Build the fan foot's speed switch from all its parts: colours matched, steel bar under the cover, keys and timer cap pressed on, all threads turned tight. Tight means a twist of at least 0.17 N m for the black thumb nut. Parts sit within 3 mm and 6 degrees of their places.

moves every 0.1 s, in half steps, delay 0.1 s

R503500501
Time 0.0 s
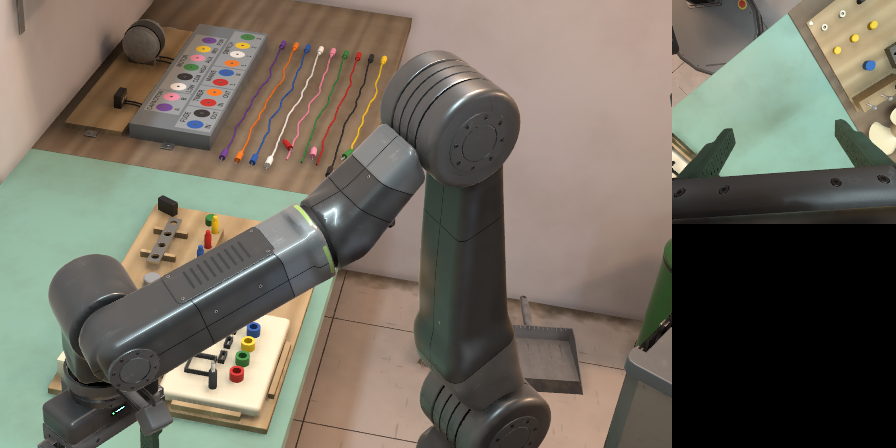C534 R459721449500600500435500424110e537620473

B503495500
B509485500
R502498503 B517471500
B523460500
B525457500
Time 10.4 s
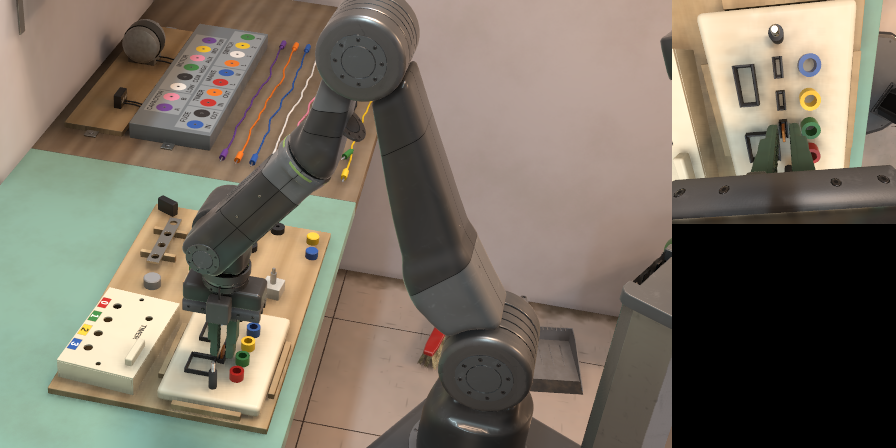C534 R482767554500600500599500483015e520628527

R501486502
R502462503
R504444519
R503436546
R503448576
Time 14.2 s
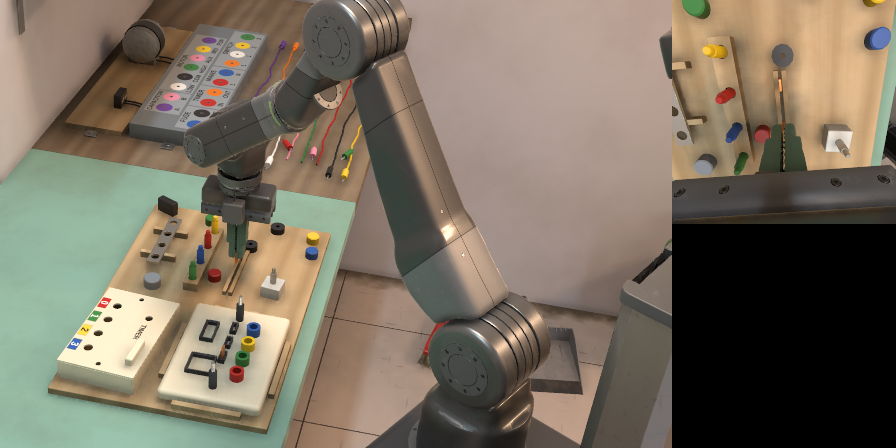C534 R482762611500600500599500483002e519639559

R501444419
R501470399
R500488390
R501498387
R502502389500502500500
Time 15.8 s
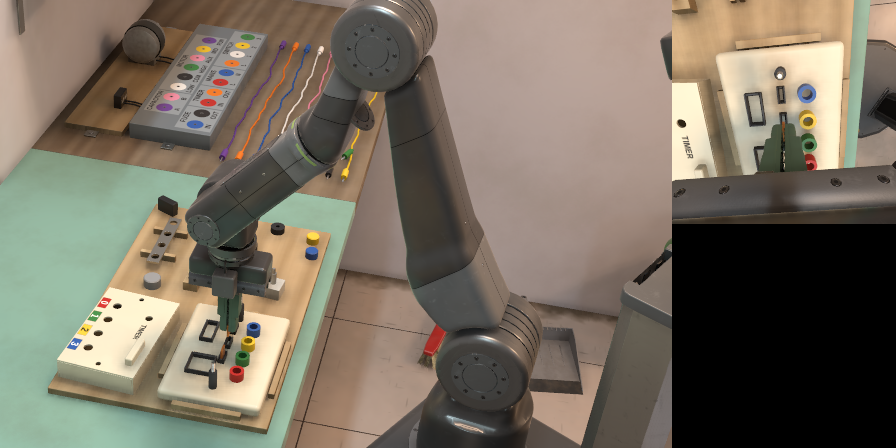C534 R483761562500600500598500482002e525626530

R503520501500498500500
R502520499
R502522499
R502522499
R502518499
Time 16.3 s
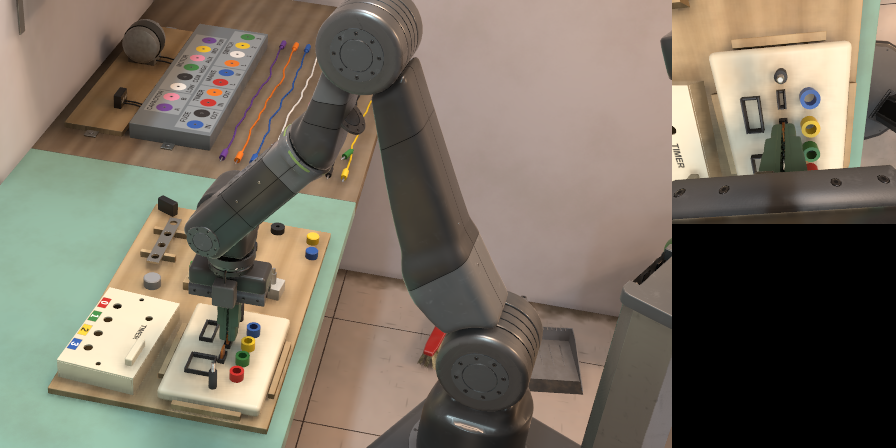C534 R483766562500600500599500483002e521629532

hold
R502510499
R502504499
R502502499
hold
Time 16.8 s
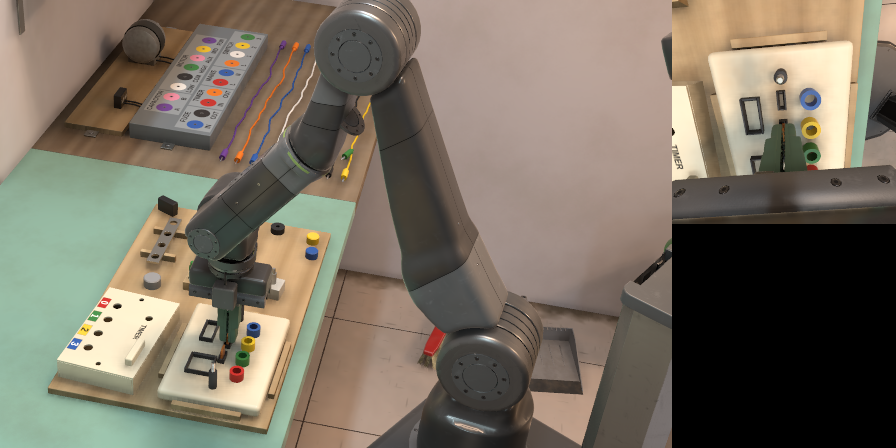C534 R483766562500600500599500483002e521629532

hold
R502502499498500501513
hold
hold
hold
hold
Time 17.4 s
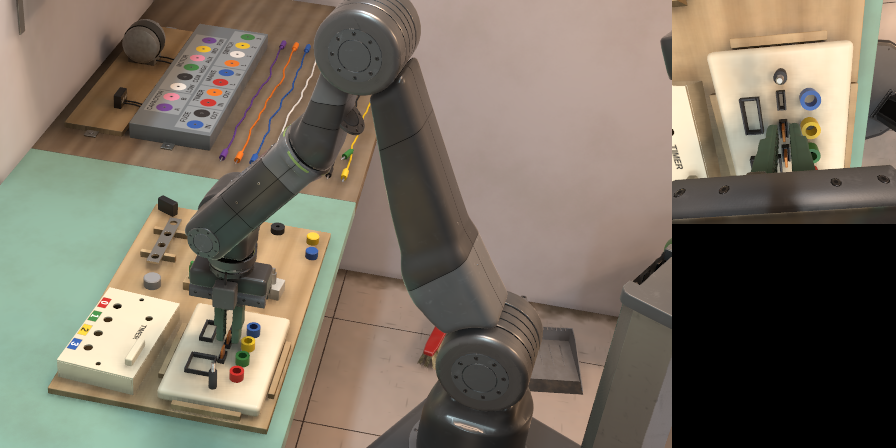C534 R483767562500600500599500483015e521629532

hold
R502488499
R500466500
R500444504
R503426510
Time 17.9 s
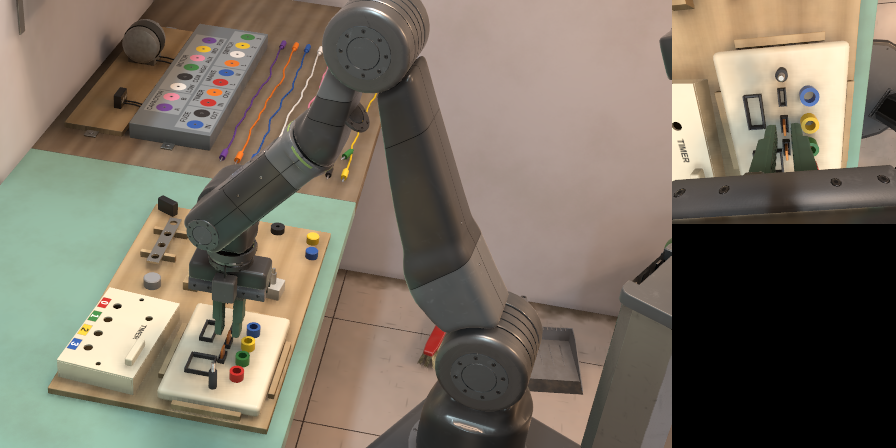C534 R483760562500600500599500483015e526626530

R504434532
R505460566
R504488594
R503508604
R506518604
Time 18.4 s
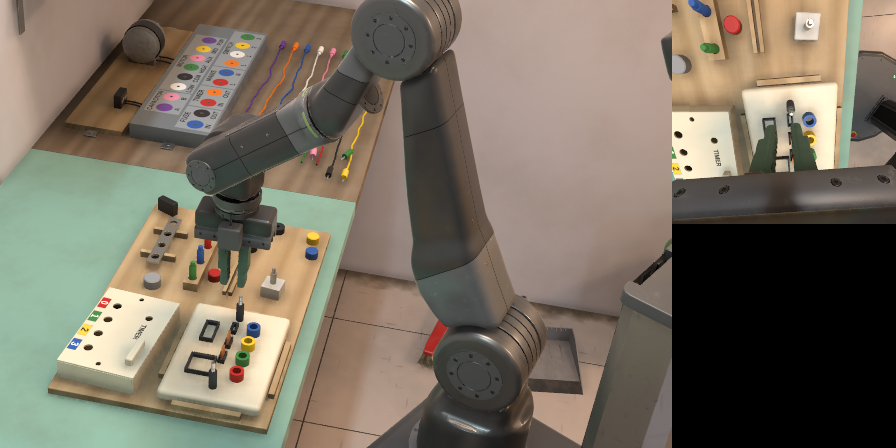C534 R483751578500600499599500483015e531625534

R506520604502500499500
R506520604
R505520603
R505522603
R505526600
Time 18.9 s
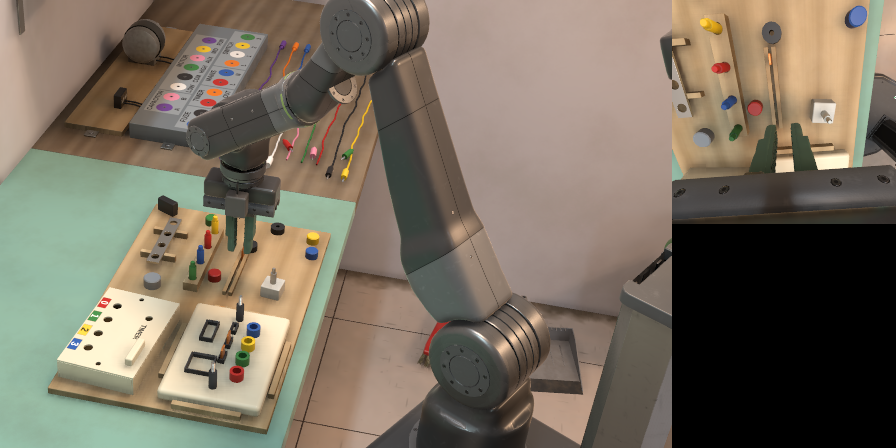C534 R484757607500600499599500483015e524633552

R505528582
R502530554
R501522527
hold
hold
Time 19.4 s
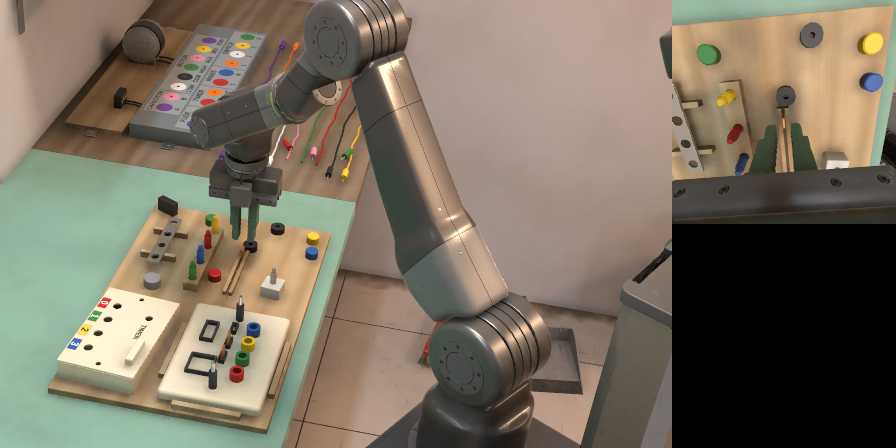C534 R485764624500600499599500483015e519642565

R501498497
hold
R502508499
R502524499
R502534499
R501532497
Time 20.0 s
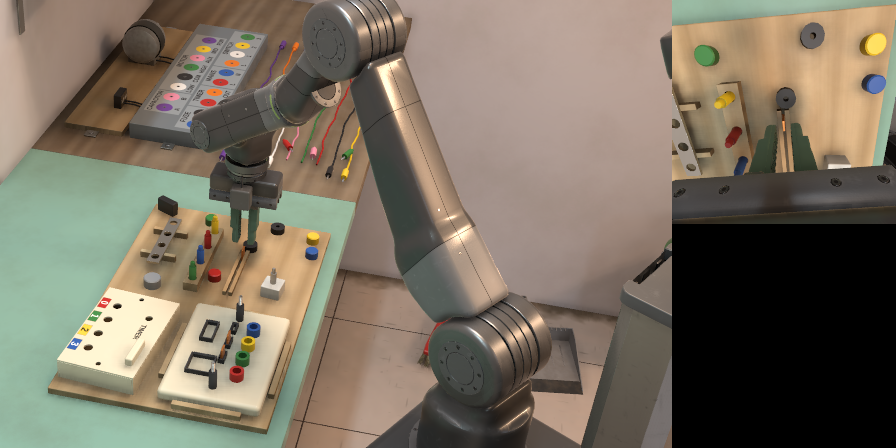C534 R485766624500600500599500483015e519643566

R501522497
R501510497
hold
hold
R502498499500500500485
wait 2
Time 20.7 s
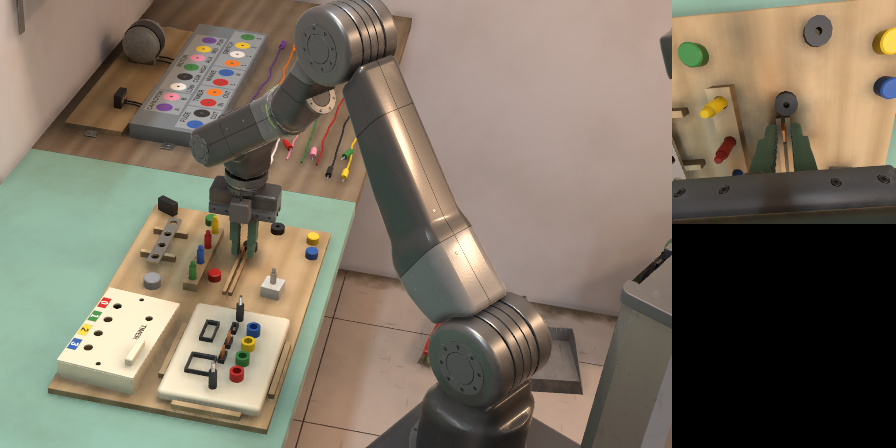C534 R485771624500600500599500483015e517646568

hold
hold
hold
R500494500
R500476500
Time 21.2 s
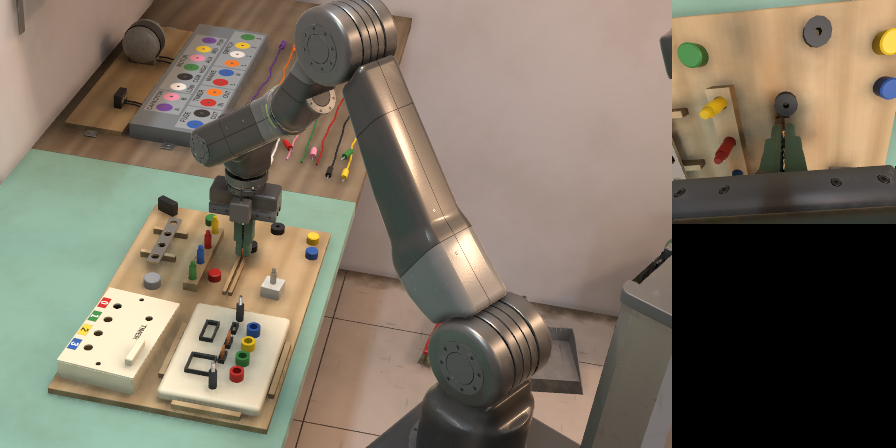C534 R485771624500600500599500483002e517646568

R502452495
R501426477
R501412456
R501426428
R499448404
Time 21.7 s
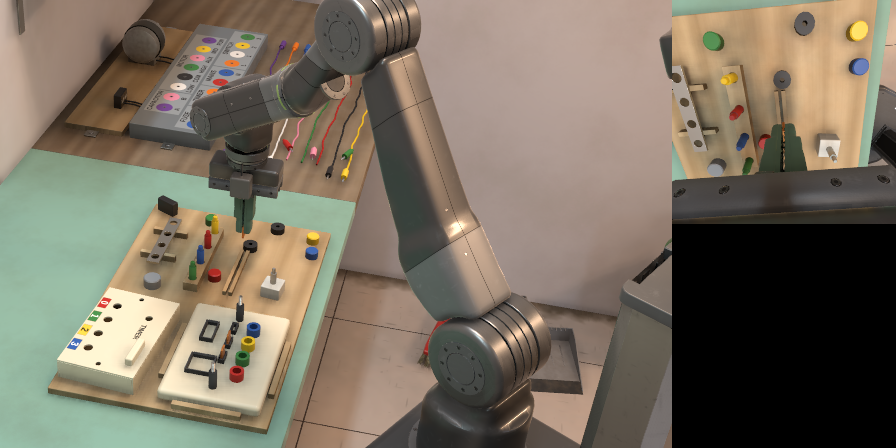C534 R485753615500600500599500483002e524635556

R498464394500502500500
R499474391
R500478390
R500480390
R501492394
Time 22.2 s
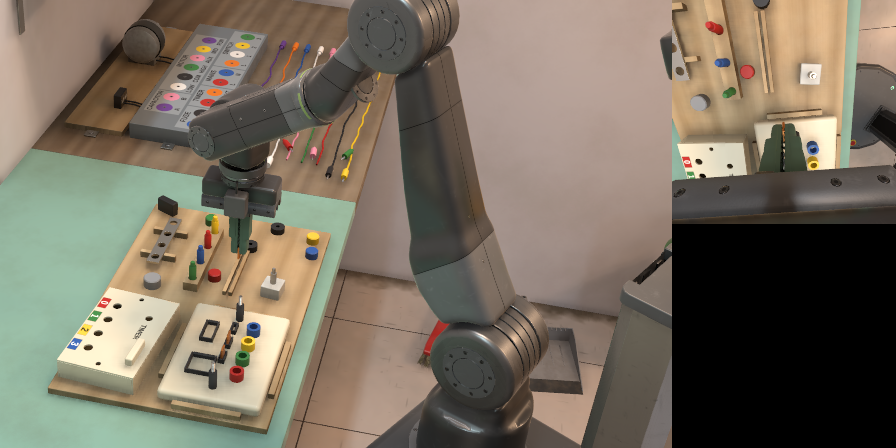C534 R485746588500600501598500482002e531626540

R501510403
R502542437
R501568472
R501568493
R501552497
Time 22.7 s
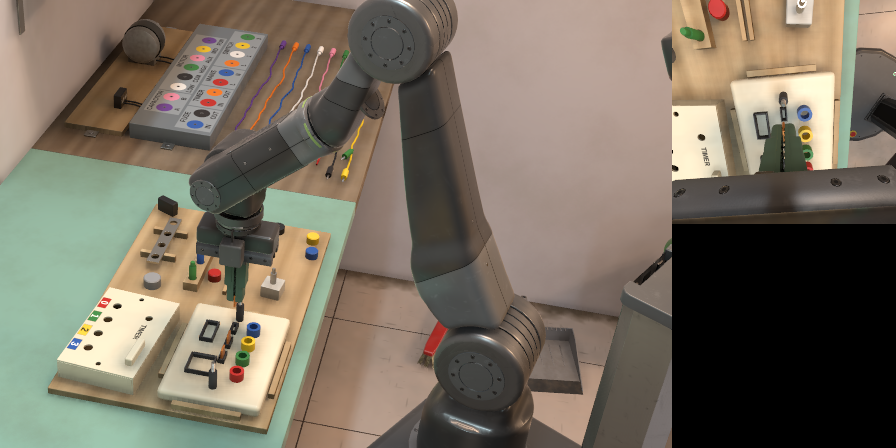C534 R485758571500600500598500482002e528626534

R502528499
hold
hold
hold
R500506500
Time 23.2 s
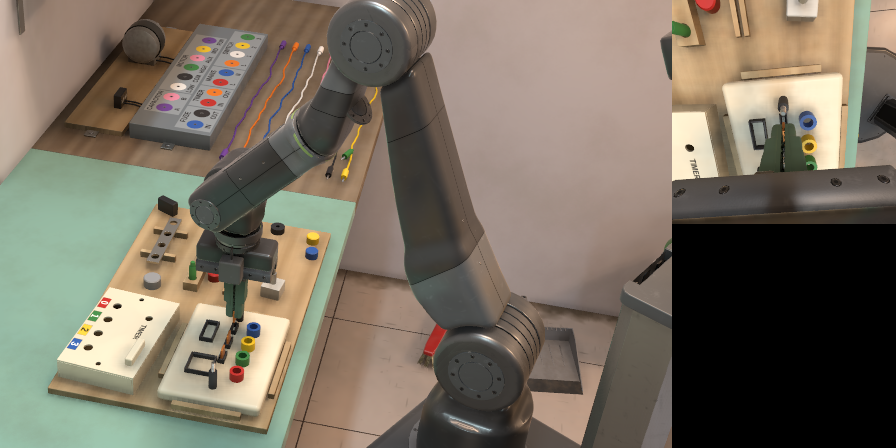C534 R485761571500600500598500482002e525627535

R500514500502500499500
R502518499
R502520499
R502522499
R502524499
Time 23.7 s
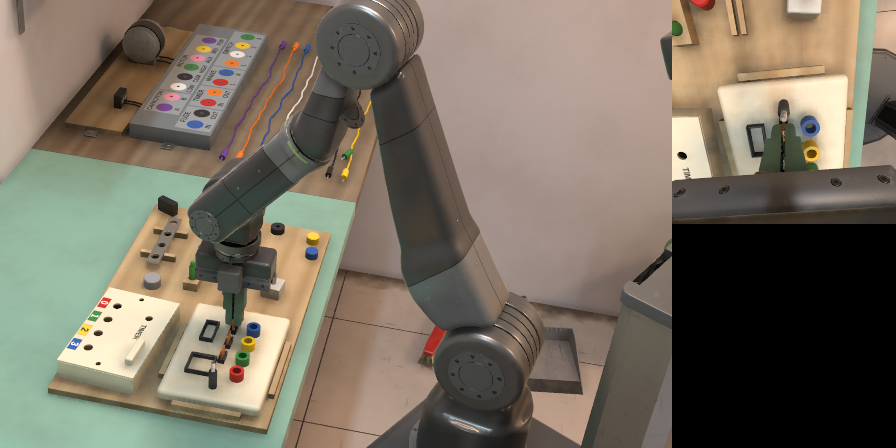C534 R484766571501600501598500482002e522629536

R502518499
hold
R502508499
R502502499
hold
hold
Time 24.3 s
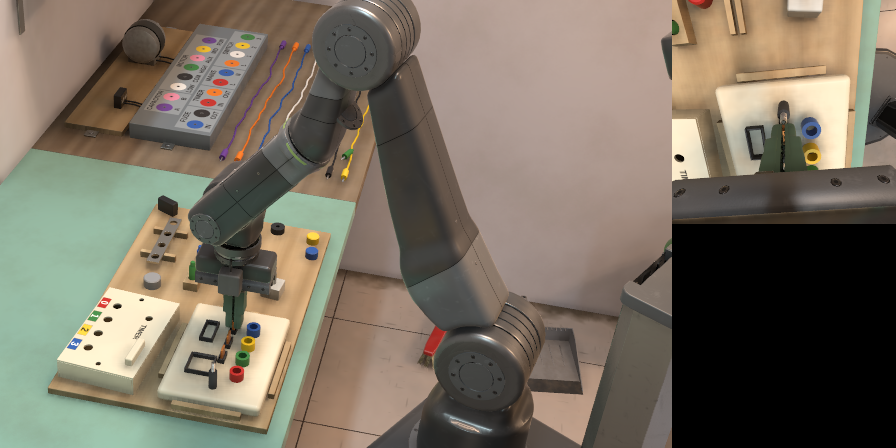C534 R485766571500600501598500482002e521630536

R502502499500500500513
hold
hold
hold
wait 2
R500494500
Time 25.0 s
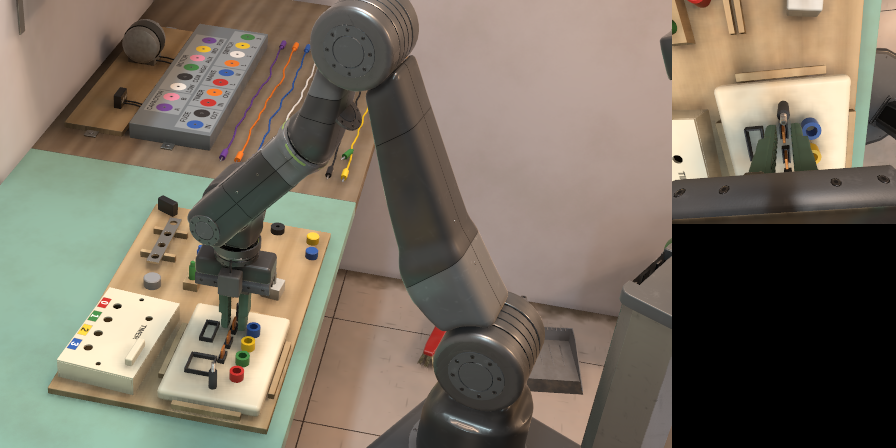C534 R485767570501600501598500482015e520630536

R500474500
R501450502
R499428514
R494418531
R485440563
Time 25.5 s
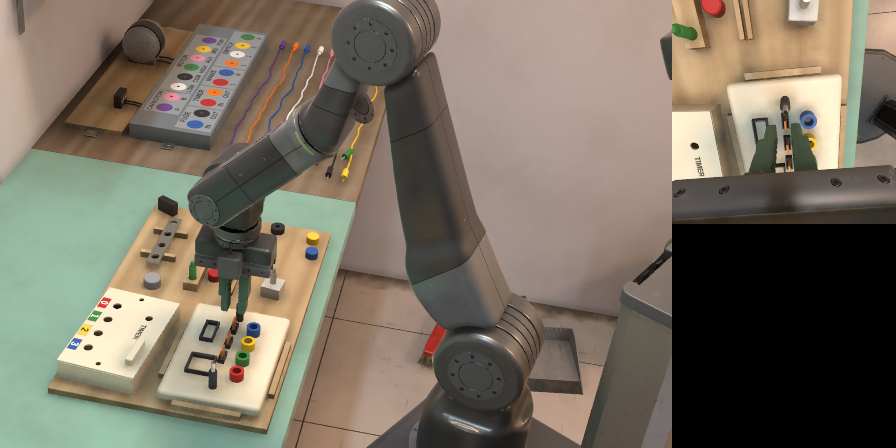C534 R484755573500600501598500482015e530625533

R476472592
R470500606
R471512608
R473516607
R472516605
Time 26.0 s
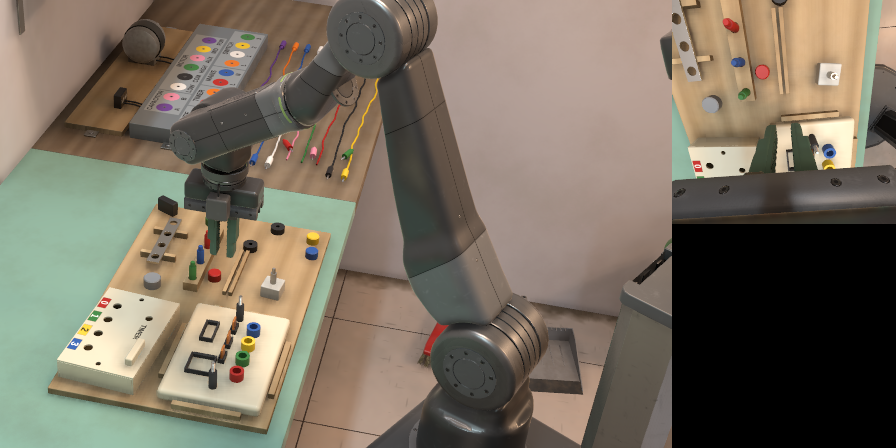C534 R477750596501600500598500482015e524630545

R473520604
R475524599501500502500
R481526572
R489526543500500500500
R496514518
